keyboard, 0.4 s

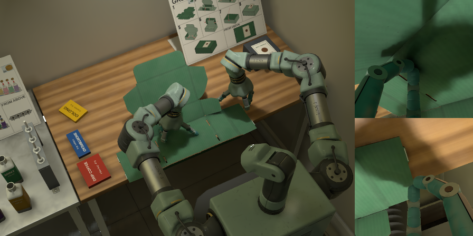R 211 1409 1110, 25 96 -8, 91 -27 -31, 72, tips 0 -116 124, 7 4 147, -7 4 147. L -104 1446 992, -21 97 -6, 97 22 14, 74, tips 0 117 123, 5 -6 146, -8 -6 146. Base. Camera 2262, -3 80 60, 100 4 0

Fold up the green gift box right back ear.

R> a21 r17 s52 k2 e9 l3 thumb 0 -1 -1 L> x1 thumb 0 4 -4 index 1 5 -1 middle -1 3 0 B 0 0 0.1
